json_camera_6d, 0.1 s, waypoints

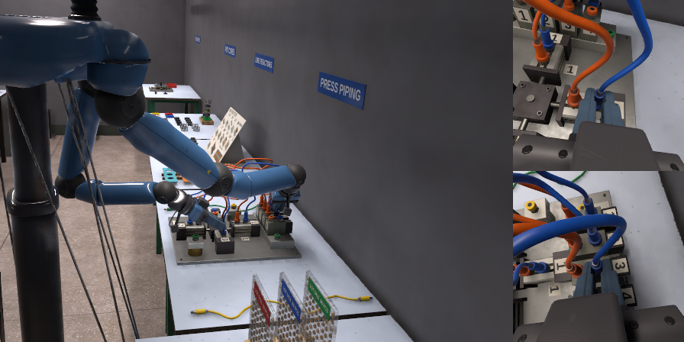R 78 131 1755, -21 53 82, 97 -1 25, 12. L -122 183 1646, 78 51 37, 24 30 -92, 12. Base. Camera 1559, 7 -95 -29
{"right": {"position": [0.078, 0.131, 1.755], "rotation": [-0.140, -0.848, 0.511, 0.969, -0.010, 0.249], "gripper": 0.012}, "left": {"position": [-0.122, 0.183, 1.646], "rotation": [0.578, -0.808, -0.112, 0.241, 0.300, -0.923], "gripper": 0.012}, "base": [0.000, 0.000, 0.000]}

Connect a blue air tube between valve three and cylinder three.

{"right": {"position": [0.077, 0.146, 1.758], "rotation": [-0.138, -0.845, 0.516, 0.968, -0.006, 0.249], "gripper": 0.000}, "left": {"position": [-0.123, 0.199, 1.651], "rotation": [0.582, -0.806, -0.103, 0.249, 0.298, -0.921], "gripper": 0.000}, "base": [0.000, 0.000, 0.000]}
